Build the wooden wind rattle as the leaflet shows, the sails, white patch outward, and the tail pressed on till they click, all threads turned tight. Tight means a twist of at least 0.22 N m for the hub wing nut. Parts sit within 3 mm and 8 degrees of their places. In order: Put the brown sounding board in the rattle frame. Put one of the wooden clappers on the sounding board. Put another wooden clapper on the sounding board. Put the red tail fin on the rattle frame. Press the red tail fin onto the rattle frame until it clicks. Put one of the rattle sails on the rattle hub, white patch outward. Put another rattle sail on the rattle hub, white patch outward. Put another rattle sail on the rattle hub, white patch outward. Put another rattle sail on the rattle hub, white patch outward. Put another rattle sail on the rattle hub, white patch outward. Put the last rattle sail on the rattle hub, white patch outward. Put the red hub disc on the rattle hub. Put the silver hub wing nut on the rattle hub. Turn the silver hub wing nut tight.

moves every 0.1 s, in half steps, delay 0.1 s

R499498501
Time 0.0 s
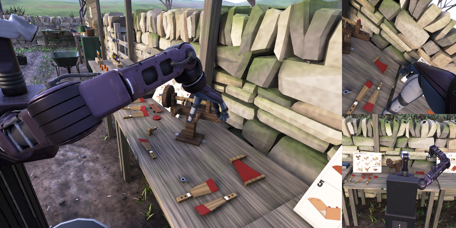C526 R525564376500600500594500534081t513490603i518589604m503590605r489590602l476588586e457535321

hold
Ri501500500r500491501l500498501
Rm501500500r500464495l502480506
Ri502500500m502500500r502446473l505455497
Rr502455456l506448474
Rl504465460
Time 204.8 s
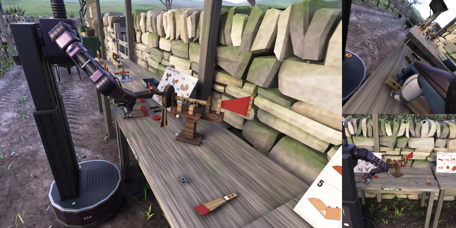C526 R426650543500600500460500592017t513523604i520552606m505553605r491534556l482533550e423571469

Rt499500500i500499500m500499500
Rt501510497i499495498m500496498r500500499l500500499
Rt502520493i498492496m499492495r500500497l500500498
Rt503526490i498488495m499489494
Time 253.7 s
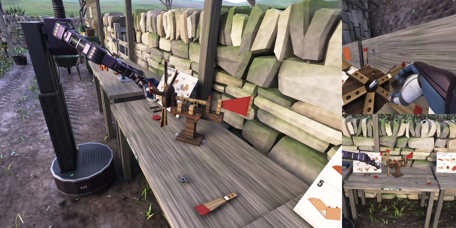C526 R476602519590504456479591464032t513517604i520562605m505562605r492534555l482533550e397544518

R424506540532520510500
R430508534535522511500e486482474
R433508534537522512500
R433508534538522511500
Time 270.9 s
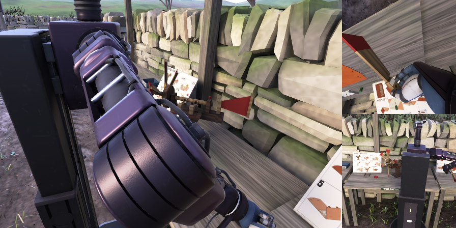C526 R560602307585502447526586543012t512526604i520551605m504550605r492535547l482535543e495530286

R501494466486502483500
R500494477490502487500
R500496489
hold
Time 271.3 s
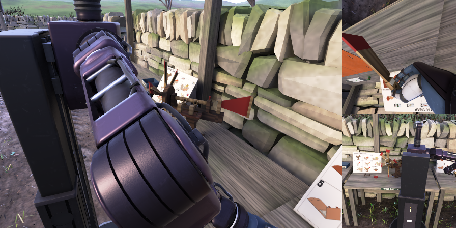C526 R560601301584490446534586537012t512526604i520551605m504550605r492535547l482535543e494531286

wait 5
R501500501
hold
hold
R500498503
hold
B500501500
Rt501524490m501489495r499501499 B499505500
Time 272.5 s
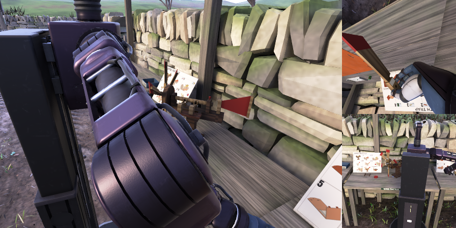C526 R561601301584490446534586537012t512526604i520551605m504550605r492535547l482535543e495531286

B497511500
B496518500
B495524500
B493529500
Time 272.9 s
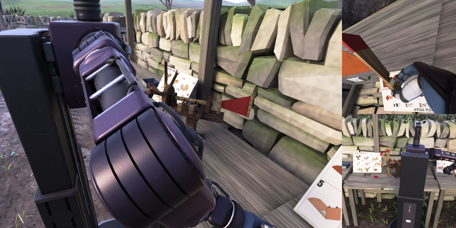C526 R558601305584490446534586537012t512526604i520551605m506551605r491536547l482535543e492531290

B492534500
B491540500
B489545500
B488549500
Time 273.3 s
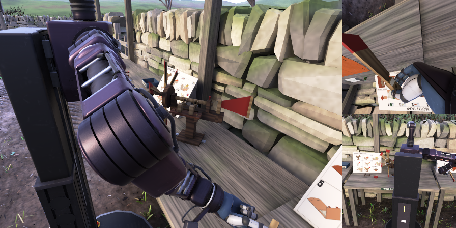C526 R550601317584490446534586537012t512526604i520551605m506551605r491536547l482535543e484531302

B487553499
B487558499
B486562500
B485564500
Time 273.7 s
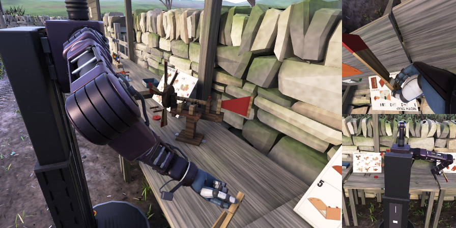C526 R538601336584490446534586537012t512526604i520551605m506551605r491536547l482535543e471531321

B484567500
Rt503524491i497487495 B484569500
B484571500
B483573499
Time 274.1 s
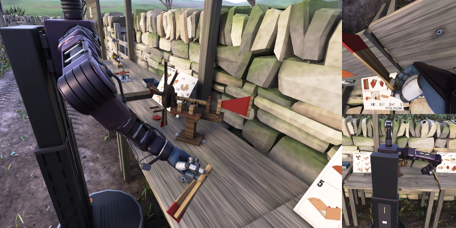C526 R522601361584490446534586537012t512526604i520551605m506551605r491536547l482535543e456531346

B483572499
B483572500
B483573500
B483572500
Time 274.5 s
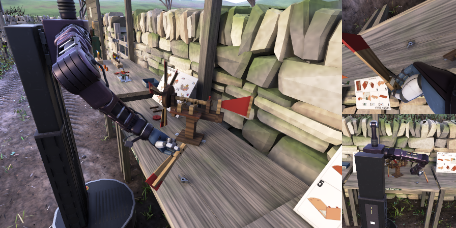C526 R504601388584490446534586537012t512526604i519551605m506551605r491536547l482535543e438531373

B483571500
B484569500
B485567500
B485563500
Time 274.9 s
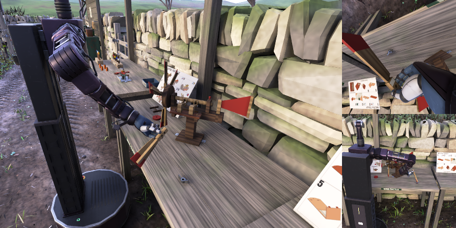C526 R487601414584490446534586537012t512526604i519551605m506551605r491536547l482535543e421531399

B485561500
B487557499
B488553499
Rt504524490m498488494 B489548500
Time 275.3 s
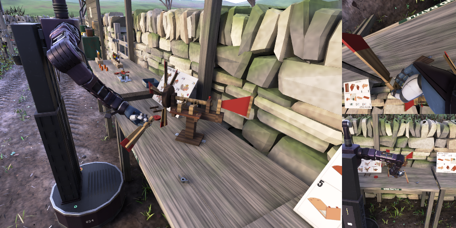C526 R471601439584490446534586537012t512526604i519551605m506551605r491536547l482535543e404531426

B490543500
B491539500
B492534500
B493528500
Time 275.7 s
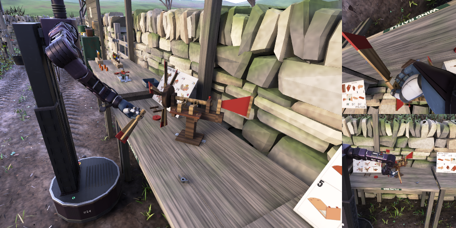C526 R462601453584490446534586537012t514526604i519551605m504550605r491536547l482535543e396531438

B495522500
Rt501524490 B496517500
B497511500
hold
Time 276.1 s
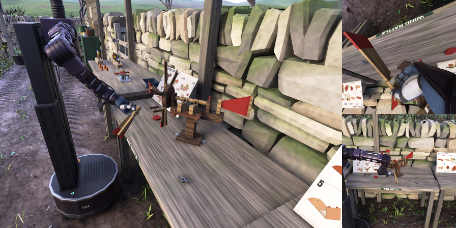C526 R456601462584490446534586537012t514526604i519551605m504550605r491536547l482535543e390531448

hold
hold
Rt500523490
hold
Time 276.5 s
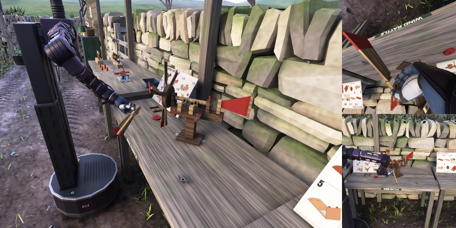C526 R456601462584490446534586537012t513526604i519551605m504550605r491536547l482535543e390531448

hold
hold
hold
R507498521500494500500
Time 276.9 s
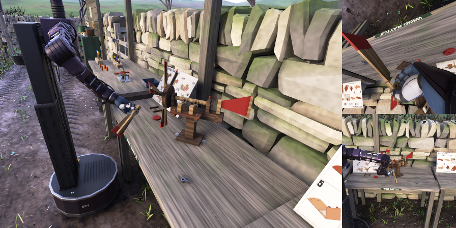C526 R456601463584490446534586537012t513526604i519551605m504550605r491536547l482535543e390531448

R515498547500488500500
R526498578500480500500
R532498597500474500500
R538498608499470499500
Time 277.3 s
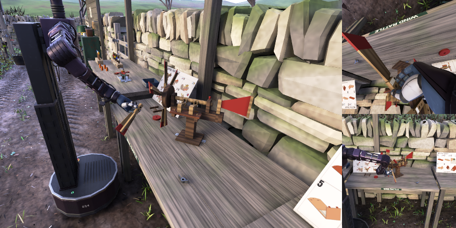C526 R459601473588490454531586540012t512526604i519551605m504550605r491536547l482535543e393534450

R541498611499470499500t500523491m501489495
R543500605499470501500
R547500591499474501500
R556498549500482500500
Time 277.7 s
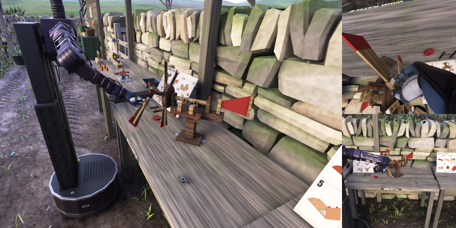C526 R468601494596490473522587545012t512526604i519551605m506551605r491536547l482535543e399541455

R562498507
R551498484
R534500484
R517498492
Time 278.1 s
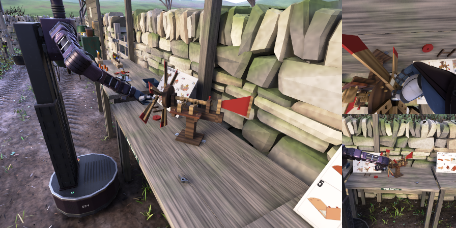C526 R478601497597489478520586546012t511526604i519550605m507551605r491536547l482535543e401542457

R510498496
hold
R501500501
Rt503524491i499488495
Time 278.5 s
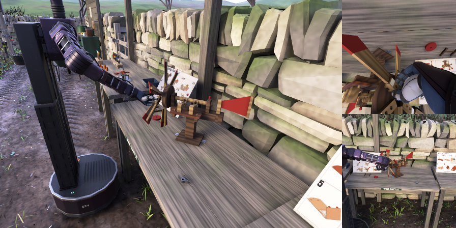C526 R480601495597489478520586546012t511526604i519550605m507551605r491536547l482535543e401542457

hold
R499498501
hold
hold
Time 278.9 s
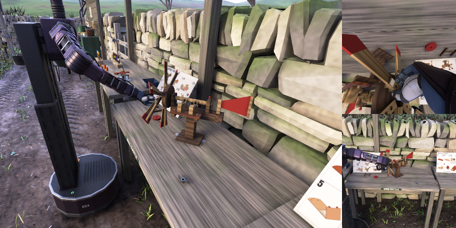C526 R481601496597490478520586546012t511525604i520550605m507551605r491536547l482535543e401542457

hold
Rt504524490m498488494
hold
hold
R501500499503498500500
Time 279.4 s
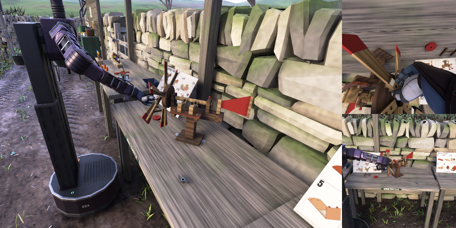C526 R481601496597490478520586546012t512526604i520550605m506551605r491536547l482535543e401542457

R504500496507496502500
R506502494508494500500
R507502496510494499500
R509502494508496500500
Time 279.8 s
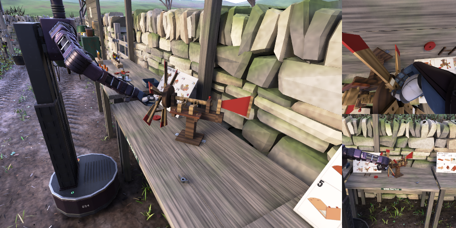C526 R482601495598491480518584551012t512526604i520550605m506551605r491536547l482535543e401542456

R510500496506496500500
R510498496t504524491
R509498497
R509498497
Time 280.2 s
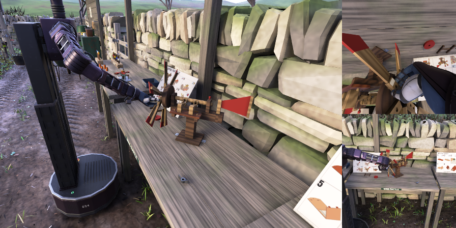C526 R484602494598491482517582554012t512526604i520550605m506551605r491536547l482535543e401541456

R507500499
R507498499
hold
R504498499
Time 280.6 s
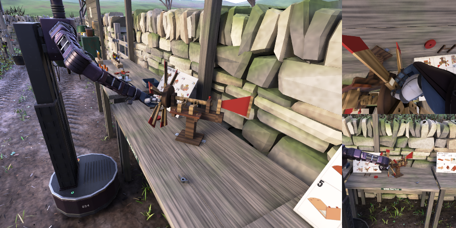C526 R485602493598491482517583554012t513525604i520550605m506550605r491536547l482535543e401542457

hold
hold
hold
hold
R499498501496504501500t505534483i497483493m498483491
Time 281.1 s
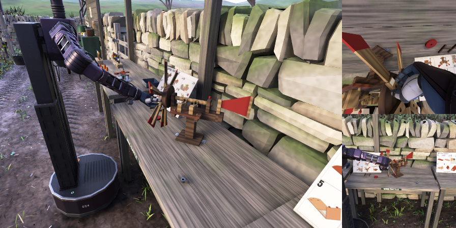C526 R486602493598491482517583554012t513526604i520550605m506551605r491536547l482535543e401542457

R499498501489506503500t506537479i497481491m498481489
R499498501489506503500t506539478i497479490m497479489
R500500500493504501500
R504500499
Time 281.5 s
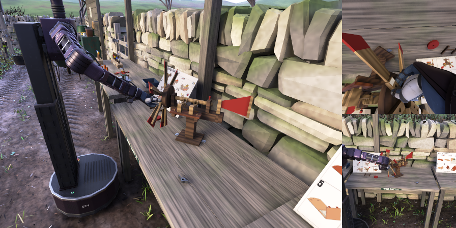C526 R486602493598491480518585549012t513526604i518550605m507550605r491536547l482535543e402542457

R510498496
R513498493
R519498490
R524498488
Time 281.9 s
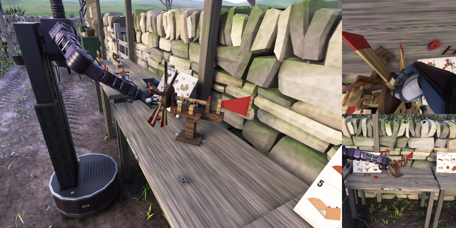C526 R486602493597492479518586548011t513526604i519550605m506550605r491536547l482535543e403542458

R529498486
R529498486
hold
hold
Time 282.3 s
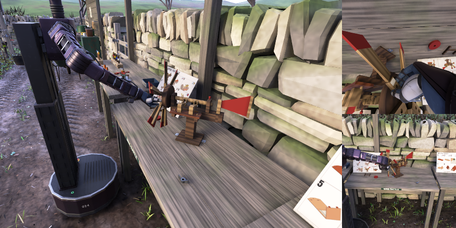C526 R487602492598492480517586548011t513526604i519550605m505549605r491536547l482535543e403543458

R516498490
R509498494
R500498497
R496498499
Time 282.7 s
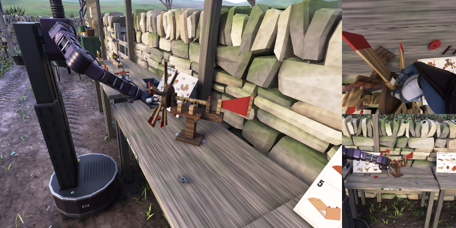C526 R487602493597492479518586548011t513526604i519550605m506549605r491536547l482535543e403542458

R494498500
R493498501
hold
hold
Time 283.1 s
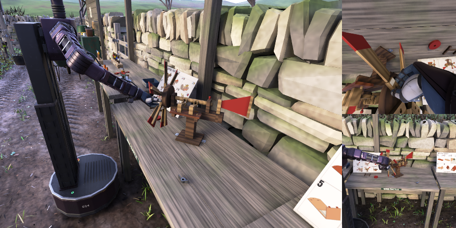C526 R486602493597491479518586548011t513526604i519550605m506550605r491536547l482535543e402542458

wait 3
Rt502522492i498489496m499489495
Rt500499500i500499500m500499500
R493498501t500498500i500502500m500502500
Rt500496500i500504500m500504500
Rt500491499i500510499m500510499r500500501l500500501
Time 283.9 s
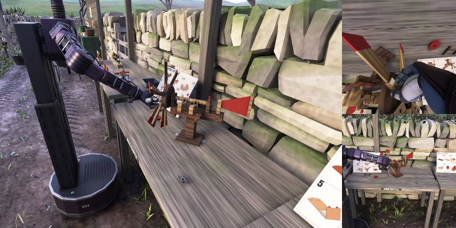C526 R486602493597491479518586548017t513523604i519553605m506553606r491536547l482535543e402542458

Rt500480499i501523499m500524498r500498505l500500503
Rt500474500i500529500m500529499r500499504l500499503
Rt500480500i500521500m500521500r500499506l501498505
hold
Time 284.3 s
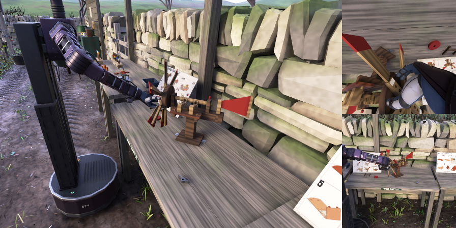C526 R485602492597491479518586548062t513502605i520578606m506577605r491535551l481535546e402542457

Rt500497500i500501500r500499504l500499502
Rr500500502l500500501
Rl500500501
Rm499502500r500500501
hold
R489500508
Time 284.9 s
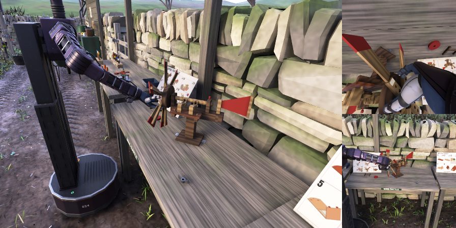C526 R485602492597491479518586548073t513496605i520582606m506581605r491534555l482533549e402542457

R469498516l501500501e499492496
R446498527m499503500
R426498535m500501500
R426504541504506504500m500499500
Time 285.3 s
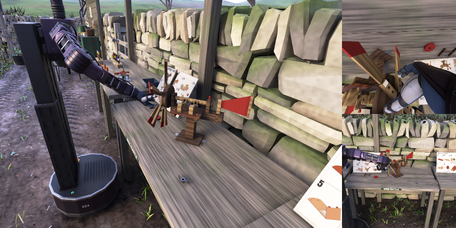C526 R476602497597491479518586548074t513496605i520582606m505584605r491534556l482533550e401541456

R447512546513514513500
R474518548518520519500
R494522545522524523500
R504522541525524523500
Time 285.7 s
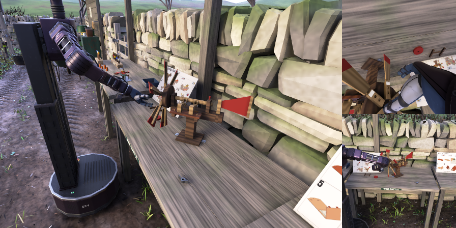C526 R469604504595502469515583554073t513496605i520582606m505582605r491534556l482533550e402543458

R509522538525524523500
R508522537525526523500
R506520538526526522500
R506520535526524522500
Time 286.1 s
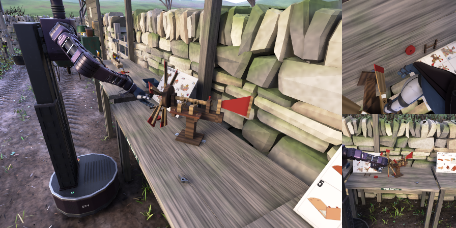C526 R470610511585526454513574566073t513496605i520582606m505582605r491534556l482533550e408548465

R508520537528524520500
R508520534528524520500
R508518534528524520500
R507518533528524520500
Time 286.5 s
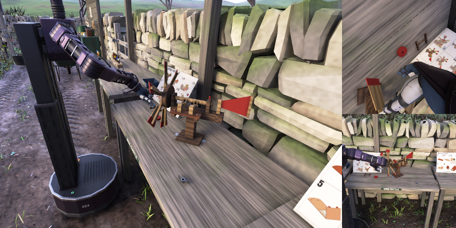C526 R472615518572546448515563577073t513496605i520582606m505582605r491534556l482533550e411551470

R507518533529524519500
R508520531529524519500
R508520531528524517500
R508518531528524517500
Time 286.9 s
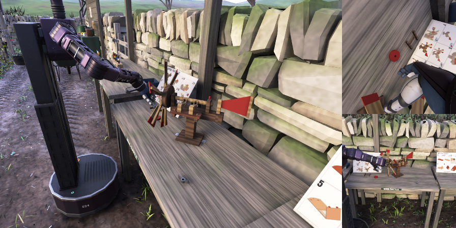C526 R473620524556565448521549584073t513496605i520582606m505582605r491534556l482533550e414553475

R507518530531524518500
R505518528531522518500
R507518527529522516500
R507518527529524516500e507506516
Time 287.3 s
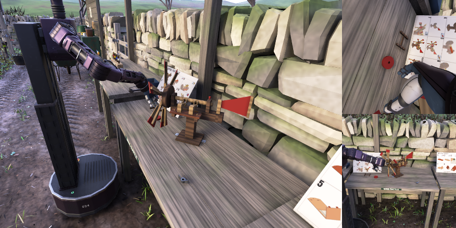C526 R474624530539581456529535589073t513496605i520582606m505582605r491534556l482533550e415555479

R507518527531524515500
R507520527532524516500
R505518526531524515500
R505518526529524516500
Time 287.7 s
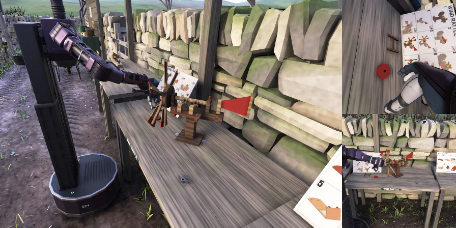C526 R475628535523592469541520589073t513496605i520582606m505582605r491534556l482533550e416557482

R505520526529524516500
R507520524531524515500
R507518524531524515500
R504516521527520513500
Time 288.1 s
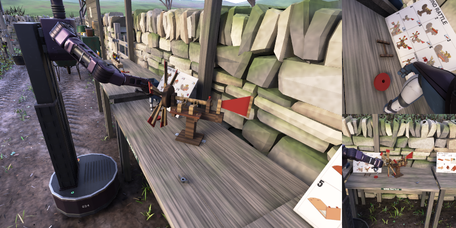C526 R476633540508599485554508584073t513496605i520582606m505582605r491534556l482533550e416561485

R502514520522518512500
R503512514518514507500
R501508510514510506500
R500504506
